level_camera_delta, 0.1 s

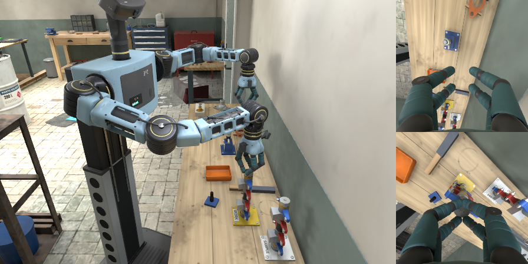R 175 573 801, 0 100 0, 62 0 -79, 0, tips 19 -5 129, 19 6 130, -19 9 129, -19 -8 129. L 226 493 1250, 0 100 0, 99 0 15, 24, tips 18 20 131, 19 -20 131, -19 -20 131, -19 21 131. Base. Camera 800, -1 46 89, 100 1 0

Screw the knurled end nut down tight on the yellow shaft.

R501502499500574500500t500509496i500483491m500486493r500515493 L500500500500500500501t500501500i500500500m500500501r500500500 B500500500
